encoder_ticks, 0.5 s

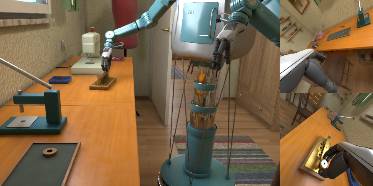R joints -26 53 23 67 104 -58 -85, 252 -586 84, 0 0 -100, 86 52 0, 33, tips 15 23 124, 24 71 125, 7 70 125. L joints 7 39 -4 132 24 -94 36, 406 318 270, 0 0 -100, -98 -19 0, 96, tips 15 12 123, 21 -106 124, 4 -106 125. Torso joints 421. Base. Camera 1171 758 413, -64 -71 -29, -75 66 2
1750,2649,2305,2805,3233,1387,1080,33,15,23,124,24,71,125,7,70,125,2132,2494,2005,3553,2320,976,2462,96,15,12,123,21,-106,124,4,-106,125,421,0,0,2048

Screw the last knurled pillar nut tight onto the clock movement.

2092,2700,2064,2514,3168,1068,641,32,15,22,124,24,71,125,7,70,125,2130,2494,2006,3555,2320,976,2462,96,15,12,123,21,-106,124,4,-106,125,421,0,0,2048
